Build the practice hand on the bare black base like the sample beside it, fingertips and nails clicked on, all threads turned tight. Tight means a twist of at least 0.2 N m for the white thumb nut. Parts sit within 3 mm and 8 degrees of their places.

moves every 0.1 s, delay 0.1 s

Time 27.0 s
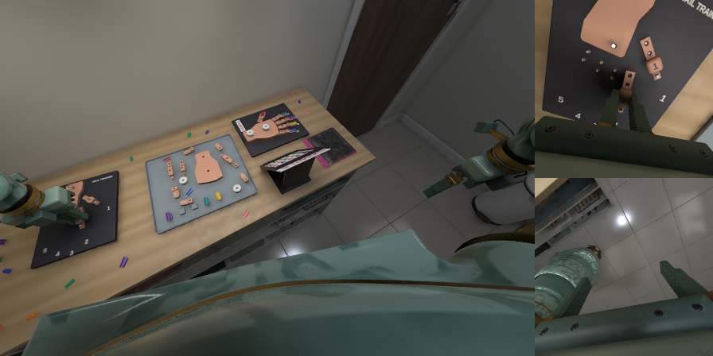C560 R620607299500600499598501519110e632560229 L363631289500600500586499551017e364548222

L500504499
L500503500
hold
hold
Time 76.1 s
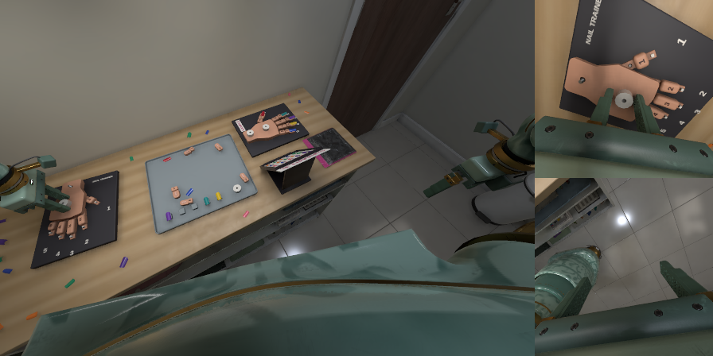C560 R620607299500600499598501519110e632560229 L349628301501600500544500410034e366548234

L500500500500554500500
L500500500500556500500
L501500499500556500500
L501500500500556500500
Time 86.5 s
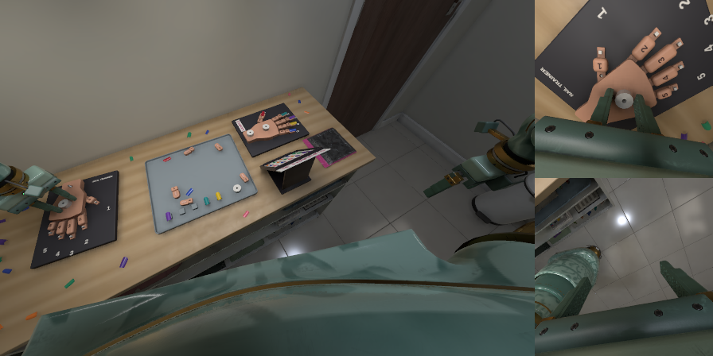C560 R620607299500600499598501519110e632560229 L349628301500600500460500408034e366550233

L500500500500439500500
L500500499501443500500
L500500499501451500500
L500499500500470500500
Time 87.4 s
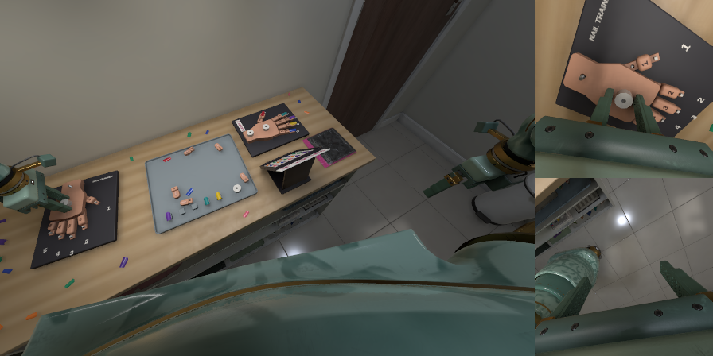C560 R620607299500600499598501519110e632560229 L349628300500600500559500419034e366549234

L500500500500521500500
L500499500500540500500
L500499500500553500500
L500500500500558500500
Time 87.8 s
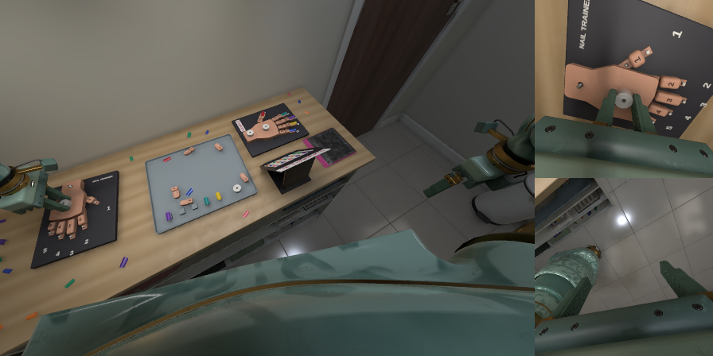C560 R620607299500600499598501519110e632560229 L349628300500600500532500405025e366549234

L500500500500561500500e500499500
L500499500500561500500
L500499500499561500500
L500499500499561500500
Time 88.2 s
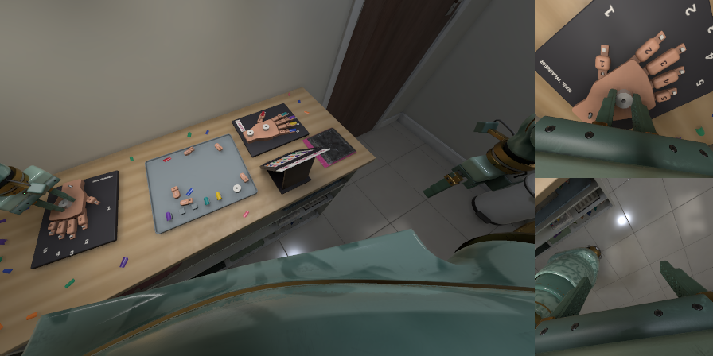C560 R620607299500600499598501519110e632560229 L349628300500600500448501415024e366549233

L500500500500561500500
L500500500500561500500
L500500500500561500500
L501500500499561500500
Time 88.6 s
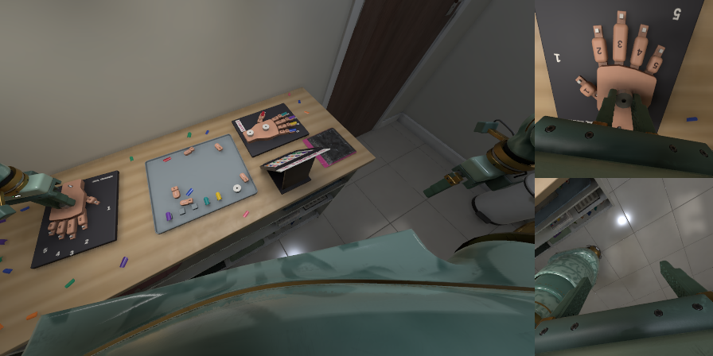C560 R620607299500600499598501519110e632560229 L348628300500600500400500498024e366551233

L501500500499562500500
L501500500500562500500e499499502
L501500500500561500500
L501500500500561500500
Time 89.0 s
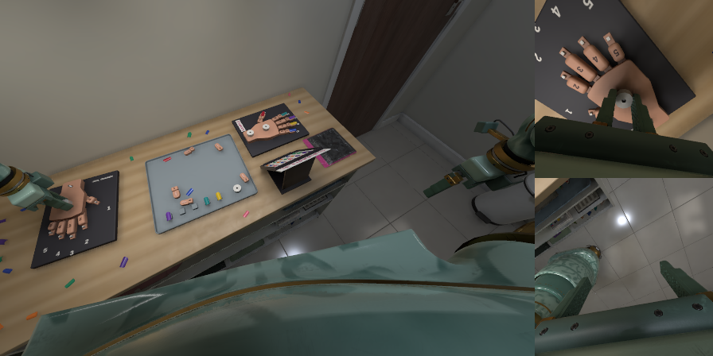C560 R620607299500600499598501519110e632560229 L349628300500600500437500577024e366551233

L501500500499561500500
L501500500499561500500
L501500500499561500500
L501500500499561500500
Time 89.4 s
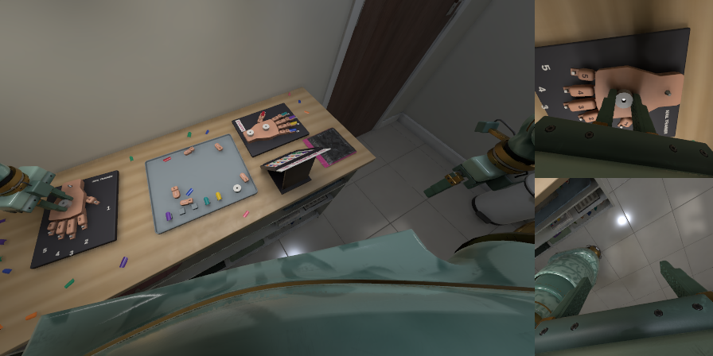C560 R620606299500600499598501519110e632560229 L349628300500600500521500598024e366552233

L501500500499561500500
L501500500499561500500
L501500500499557500500
L500500500499550500500
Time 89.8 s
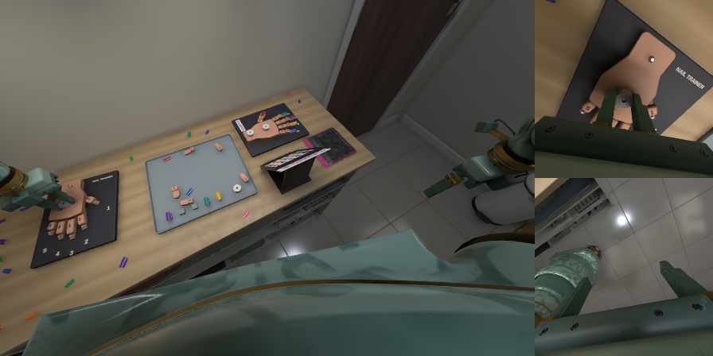C560 R620606299500600499598501519110e632560229 L349628300500600501584499555024e366553232

L500499500499531500500
hold
hold
hold
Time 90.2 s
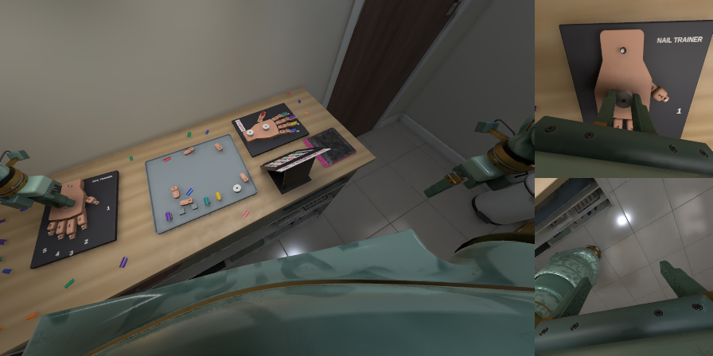C560 R620606299500600499598501519110e632560229 L349628300501600501599499510024e367554232

L501499500500479501510
L500499500500458501500e499495502
L500500499499446500500
L500500499500441500500
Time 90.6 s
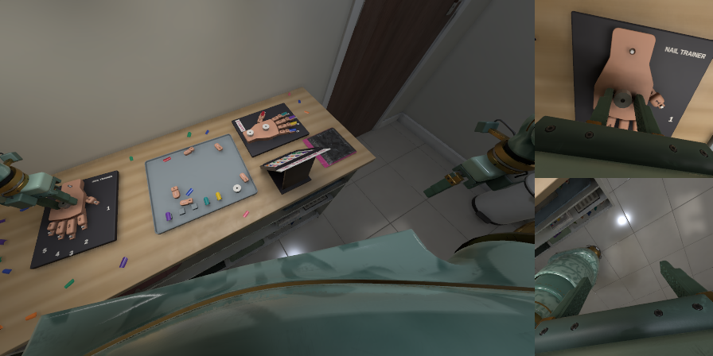C560 R620607299500600499598501519110e632560229 L349628301500600501592500539034e366553232

L500500500500439500500
L499499500500439500500
L500500500500439500500
L500500499500439501500
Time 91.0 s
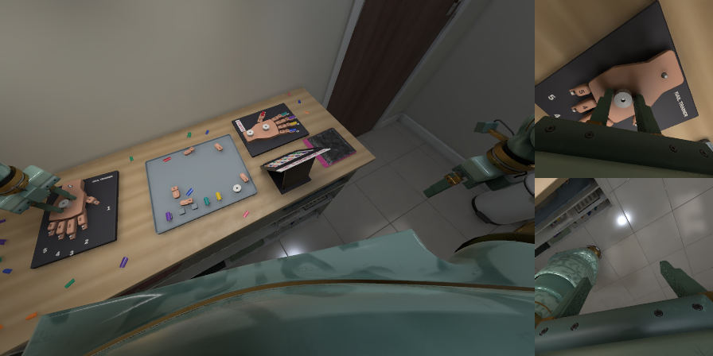C560 R620607299500600499598501519110e632560229 L349628301501600500529500596034e366552233

L500499499500439501500
L500499500500439500500
L500500500500439500500e499494503
L500500500500439500500
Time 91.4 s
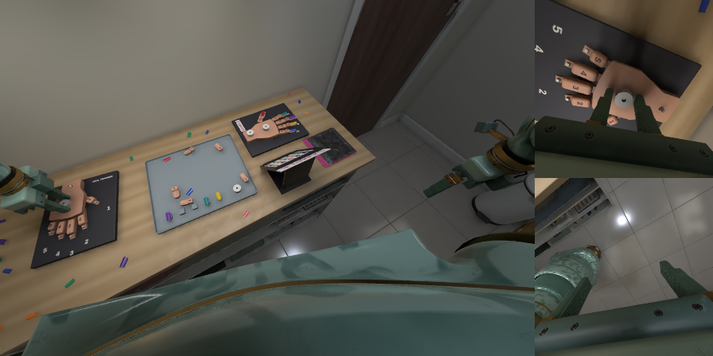C560 R620607299500600499598501519110e632560229 L349628301500600500435500576034e366551233

L500499500501439500500
L501499499501439500500
L500499499500439500500
L500500500500439500500
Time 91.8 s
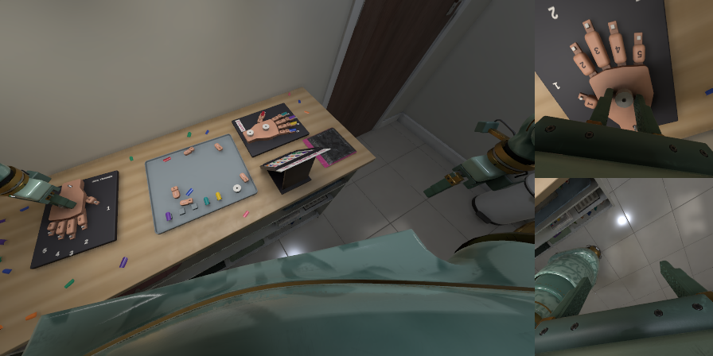C560 R620607299500600499598501519110e632560229 L349628300500600501400500507034e366550233

L500500500500439500500
L500500500500439500500
L500500500500439500500
L501500500501439500500
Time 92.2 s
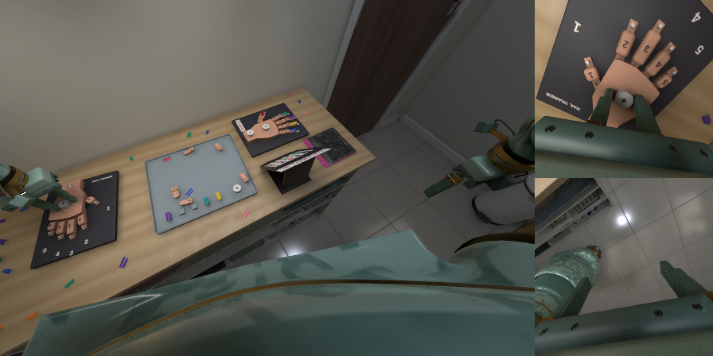C560 R620607299500600499598501519110e632560229 L349628300500600500441500419034e366550234

L500499500501438500500
L500499499500439500500
L500500499500443500500
L500500500500451500500e500495500
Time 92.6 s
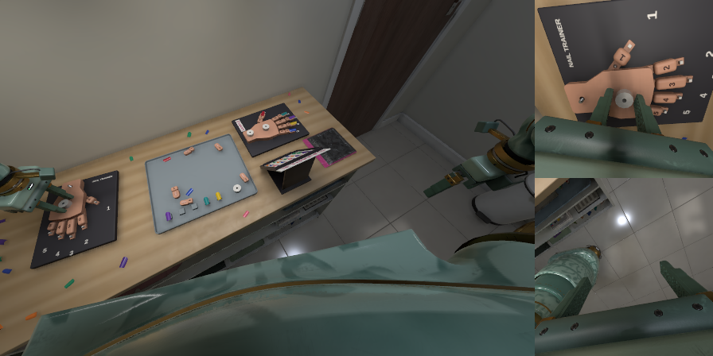C560 R620607299500600499598501519110e632560229 L349628300500600500526500403034e366549234

L500499500500470500500
L500499500500489500500
hold
hold
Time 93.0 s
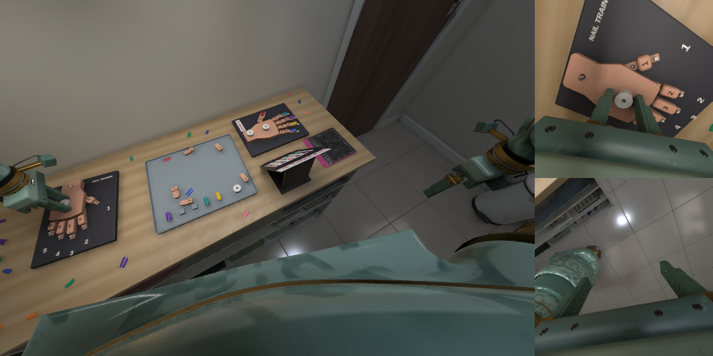C560 R620607299500600499598501519110e632560229 L349628301501600500559500419034e366548234

L500500500500520500466
L500500500500540500500
L500500500500552500500
L500500500500557500500
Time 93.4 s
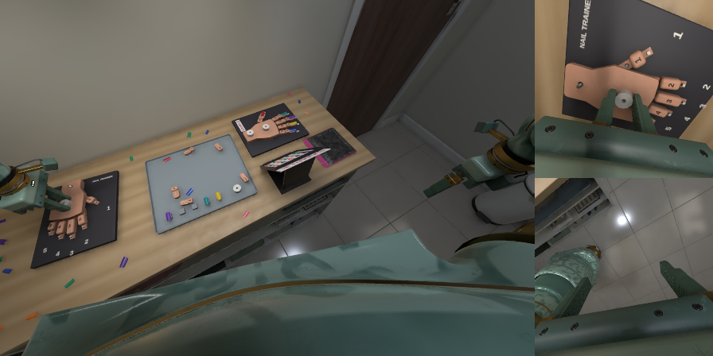C560 R620607299500600499598501519110e632560229 L349628301500600500534500406026e366549234

L500500500500559500500
L500500500500559500500
L500500500500559500500
L500500500500559500500
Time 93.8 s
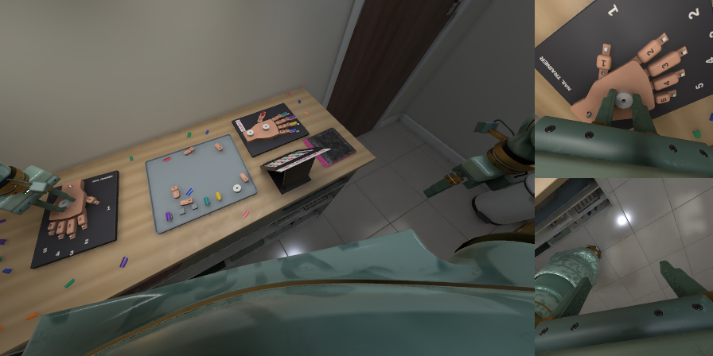C560 R620607299500600499598501519110e632560229 L349628300500600500452500412026e366550233

L500500500500559500500
L500500501499559500500e500498503
L500500501499559500500
L500500501500559500500
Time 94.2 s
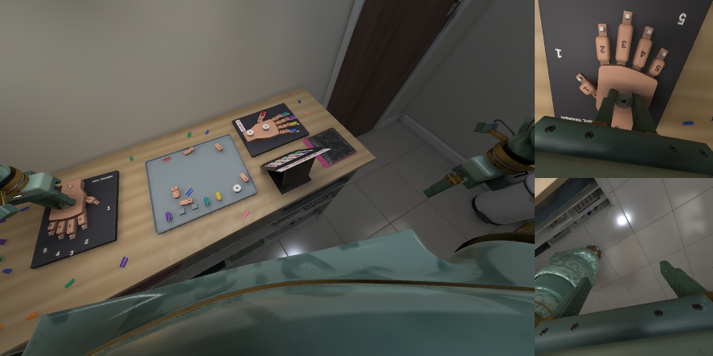C560 R620607299500600499598501519110e632560229 L349628300500600500400500491026e366550234

L500500501500559500500
L501500501500558500500
L501500501499558500500
L501500501499559500500
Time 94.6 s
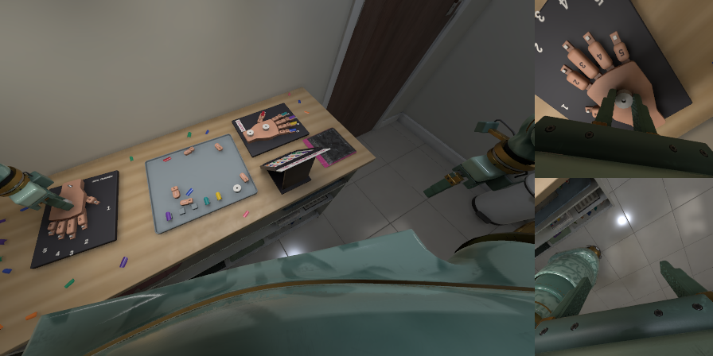C560 R620607299500600499598501519110e632560229 L349628300500600501428500569026e366551233

L501500501499559499500
L501500500499559499500
L501500500500559499500
L501500500500558500500
